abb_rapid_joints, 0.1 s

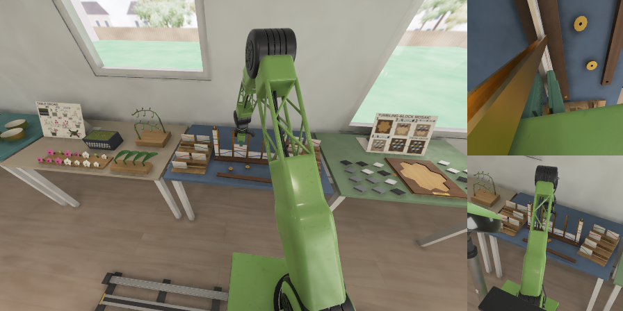R joints -17 47 101 -4 27 -69, 860 245 871, 8 0 -100, -100 0 -8, 10. Torso joints 663. Base. Camera 22 204 1588, 71 8 -70, 11 -99 0
MoveAbsJ [-17.5,47.0,101.3,-3.6,27.2,-69.4], vmax, fine, tool0;
g_MoveTo 10.3;
Set_torso [662.8];
Set_base [0.0,0.0,0.0];

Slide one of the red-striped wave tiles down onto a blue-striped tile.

MoveAbsJ [-17.5,47.3,101.3,-3.6,26.9,-69.5], vmax, fine, tool0;
g_MoveTo 28.4;
Set_base [0.1,0.0,0.0];
